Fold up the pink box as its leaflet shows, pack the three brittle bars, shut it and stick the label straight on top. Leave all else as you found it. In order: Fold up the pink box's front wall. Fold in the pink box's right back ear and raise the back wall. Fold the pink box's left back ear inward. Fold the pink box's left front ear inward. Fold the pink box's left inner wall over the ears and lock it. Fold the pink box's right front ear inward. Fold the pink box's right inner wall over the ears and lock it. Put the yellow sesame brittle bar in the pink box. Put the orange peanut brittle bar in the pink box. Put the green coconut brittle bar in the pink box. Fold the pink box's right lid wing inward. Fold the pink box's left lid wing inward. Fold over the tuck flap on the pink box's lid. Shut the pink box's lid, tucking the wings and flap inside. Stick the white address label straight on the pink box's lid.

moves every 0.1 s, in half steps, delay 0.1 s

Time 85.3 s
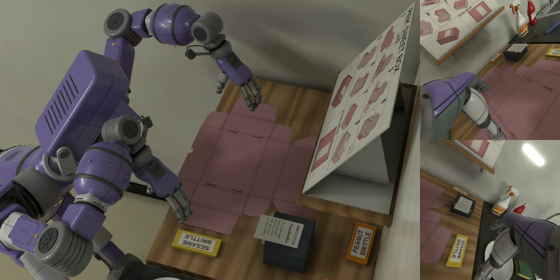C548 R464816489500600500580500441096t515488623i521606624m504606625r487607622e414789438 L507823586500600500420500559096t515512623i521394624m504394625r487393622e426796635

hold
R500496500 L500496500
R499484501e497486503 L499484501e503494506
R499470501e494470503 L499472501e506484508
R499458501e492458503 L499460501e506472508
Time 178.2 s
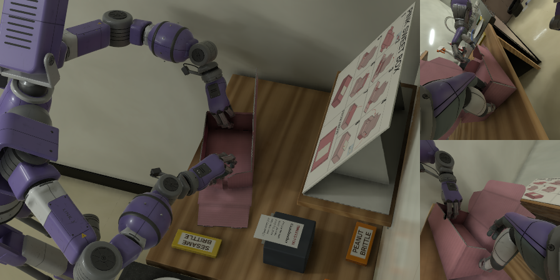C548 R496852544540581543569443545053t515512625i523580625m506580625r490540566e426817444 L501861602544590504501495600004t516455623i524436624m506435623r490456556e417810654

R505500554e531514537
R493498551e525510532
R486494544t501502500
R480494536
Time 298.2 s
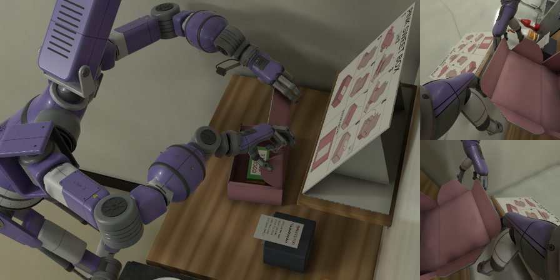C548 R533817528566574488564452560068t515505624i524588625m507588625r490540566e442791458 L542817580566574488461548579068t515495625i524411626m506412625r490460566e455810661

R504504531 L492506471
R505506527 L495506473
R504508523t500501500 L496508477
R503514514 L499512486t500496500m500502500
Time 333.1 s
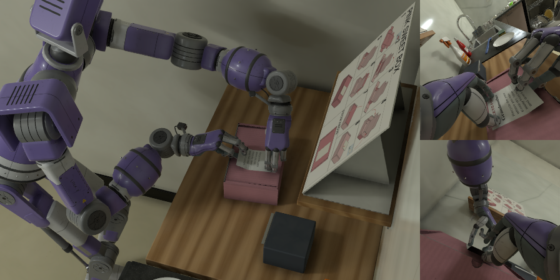C548 R509844554586549485546414480024t515523625i524562627m506564625r490542560e405857511 L531848549500600500511500599041t517482625i524426626m506426625r490460566e474798610

R461492513r500499504 Lt495497499m500494502
R458492513t502500499e477504498 Li499498500
R455492516t501501499 Lt493499500m500496502
R462496509t500504501r500500501
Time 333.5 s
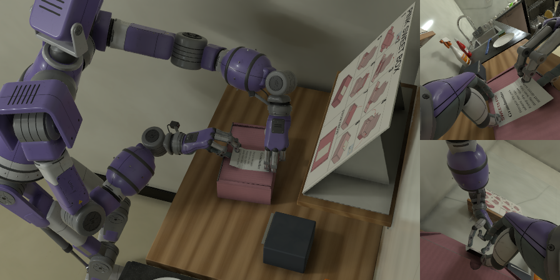C548 R500842556586549486546413480032t516520623i524567626m506567625r490540565e400858511 L531848549500600500511500599041t518479624i524425625m506422625r490460566e474799610

R482502505t499505501 Lt493501500m500498502
R494502500t499506501 Lt492501500
Lt492501500m500498502
Lt491501500m500499502
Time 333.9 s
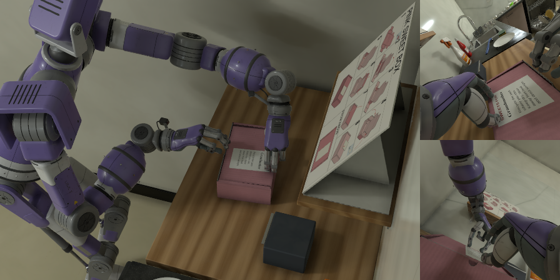C548 R496842557586549486546414480027t515525624i524567626m506567625r490540566e397858511 L531848549500600500510500599041t518480624i524425625m506423625r490460566e474799610

R506504500 Lt491502500
Lt490502500
R503504500500500503500 Li500499501m500499502
R494518503498498514500 L499532507t490502500
R485532505497498524500 L495528509501502501500t490502500m500499502
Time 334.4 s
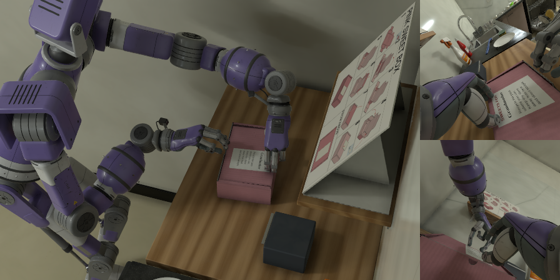C548 R495843557585551486548415480026t515527624i524567626m506567625r490540566e397858511 L530848549501600500510500599041t516481624i523425626m506424626r490460566e474799610

R479538505495496528500 L489526509
R479542505494496530500 L486524509m501499501
R489552503495498526500e492500500 L486522509t495503500
R499560501496500519500e497500497 L485520508503504503500t498503500i501499500m502499501
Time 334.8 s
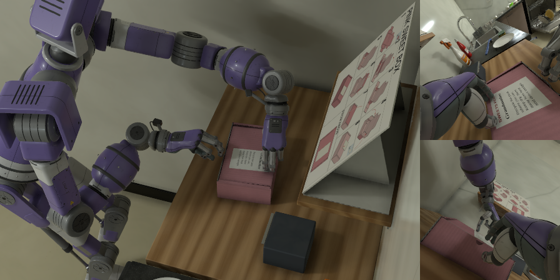C548 R490853558572568486566426485026t515527624i524567626m506567625r490540566e393859512 L528848549501600499511501599040t508480624i523425626m506425626r490460566e474801615

R507544498498500511500 L485516508t501504500e501506517
R510518498 L482514508t503504501e499506521
Rm501501501 L469514510t504503500i501500499e497514533
R511512497m501501502 L455514510t505499500i500501499m503501500e492522544
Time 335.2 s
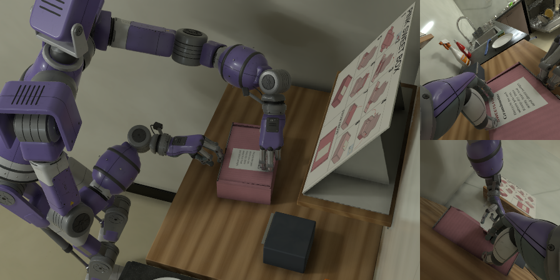C548 R490857558570570485568428486024t515526624i524567625m506565623r490540566e393859512 L527848550502600499510501599046t510484624i524424626m502421626r490460566e474802620

Rm501503503 L438516511t505498500m505503500e489524553
Rm501506503 L428516513m507507499
Rm501509505 L421518514m511512498
Ri501507501m501513506 L420518513m515519497
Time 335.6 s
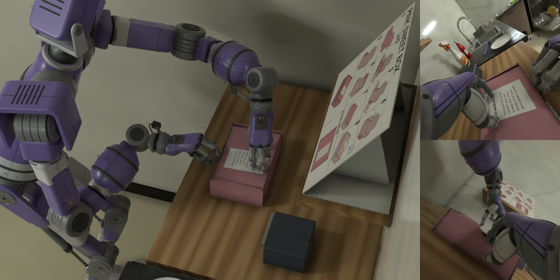C548 R489856559571569485567427486018t515527624i523562624m506558621r490540566e393859512 L519848552504600499507501600051t515482624i524425625m491408627r490460566e473805628

Ri501507501m501516507 L421516517m520532496
Ri500503500m500512504 L441516519m508528494
Ri500499500 L466510510t501499500m501506498
Lt501500500i500500501m499495502
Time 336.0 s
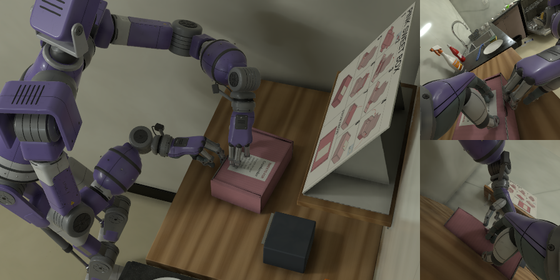C548 R491859558569570485569429486027t515527624i524569625m507570627r490540566e393859512 L506849555501600499511501599037t514482624i524425625m509435622r490460566e470809638

Rm500505501 Lm498490503
Rm500504500 L499508501501502501500
Rm499503500 L497510503
R504502498 L497512503m499498501
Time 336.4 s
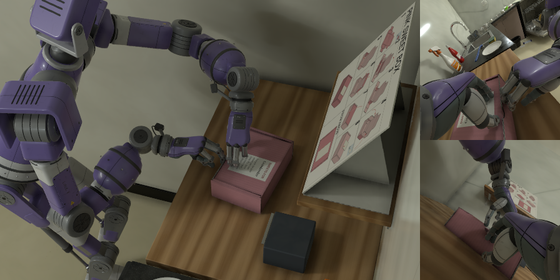C548 R491859558569571485569429486027t515526624i524567625m507570627r490540566e394859512 L505849555501600499512501599040t515481624i523426625m507426625r490460566e469809639

R504504498m499502500e497484497 Li501499500m499498501e494492497
Re496472496 L500514503m499498501e491482495
R504504496501500501500m500501500e494462495 L500514503i501498500m499498501e488476492
Rm500501500e493460496 Le485478489
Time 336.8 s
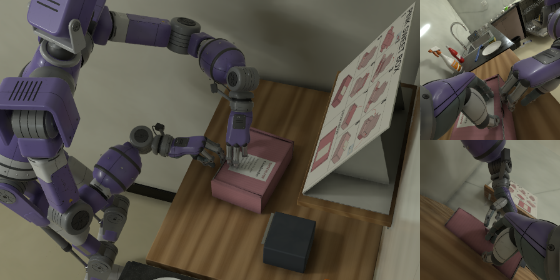C548 R491859558569571485569429486027t515526624i524567625m506570626r490540566e393854511 L505849555501600499512501599041t515481624i524425625m506425625r490460566e468806638

Re494456497 Le483474487
R501504499e496454499 Le483472487
R501502499m500501500e496458499 L499512501m500498501e484474485
Rm500500499e497464500 Le485478486
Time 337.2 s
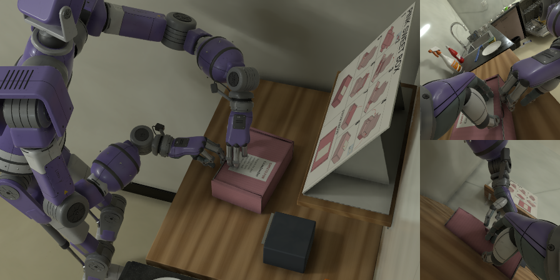C548 R492859558569571485569429486027t515526624i524567625m506569626r490540566e392845511 L505849555501600499512501599041t515482624i524425625m506425625r490460566e465799635

R501500499e499474501 L500510503e488484489
Re499486501 L500508503e493492493
Rm500500501
hold
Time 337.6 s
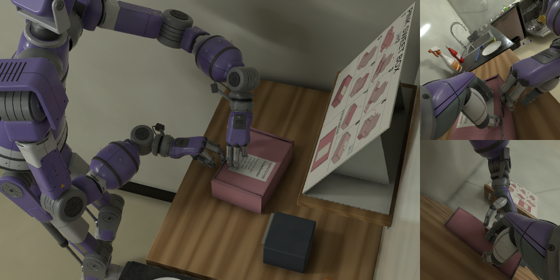C548 R491859558569571485570430485026t515526624i524567625m506568625r490540566e391841511 L505849555500600499512501599041t515482624i524425625m506425625r490460566e463797634

Lm500498502
Rm500499500
hold
R488488495t500495500i500505500m500505500 L499502504t500505500i499495500m500491501
R465464482500498503500t500489500i500511500m500511500 L499486504t500510500i500490500m501484501
R450444462502496507500t500484500i500515500m500515500 L499466510501498501500m501482501
